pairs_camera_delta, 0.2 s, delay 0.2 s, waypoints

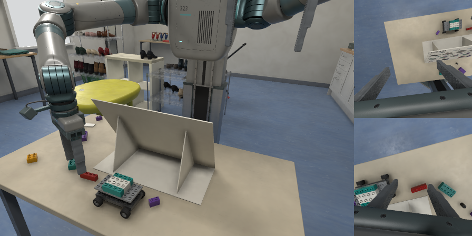R -314 137 640, -3 91 42, -70 -32 64, 82. L 180 -160 439, -3 91 42, -92 -19 34, 128. Base. Camera 1249, 3 -91 -42

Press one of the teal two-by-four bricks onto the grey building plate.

R: position x=-61 y=-12 z=+93 rotation rx=-0.6 ry=+15.9 rz=+7.4 | L: position x=+0 y=-1 z=-1 rotation rx=-0.1 ry=+0.0 rz=+0.0 | base forward=+0 left=+0 turn_left=+0.0
